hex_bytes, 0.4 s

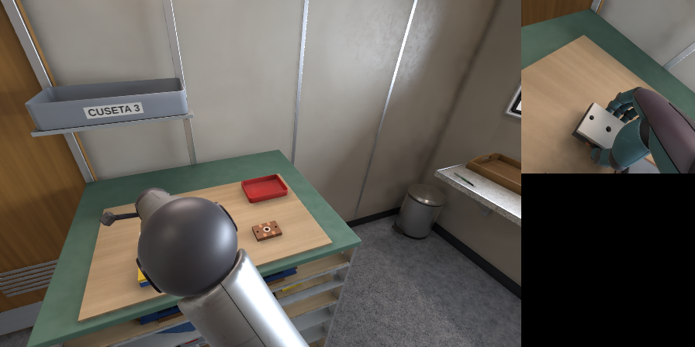R -321 577 528, -9 100 -3, -42 -1 91, 54, tips 15 12 125, 21 81 125, 4 81 125, -13 79 121, -28 78 109. Base. Camera 625, 0 55 84, 100 0 0

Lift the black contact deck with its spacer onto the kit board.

7F27F98A6800800800985800800800800800800800800800800800800800800800800800800
